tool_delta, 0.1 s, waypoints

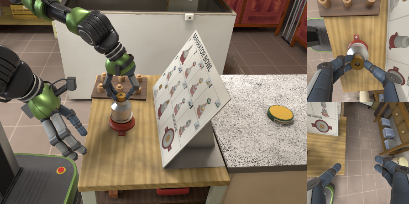R -148 444 420, 58 79 -20, 11 -32 -94, 79, tips 0 -49 145, 12 48 147, -12 47 147. L -83 526 707, -1 100 1, 99 1 -13, 23, tips 0 21 144, 12 -19 146, -12 -19 146. Base. Camera 651, 3 61 79, 100 -4 0

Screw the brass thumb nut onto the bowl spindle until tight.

R500501500501500500501t500499500i500501500m500500500 L499500499498499537486t500486495i500510497m500508498 B500500500
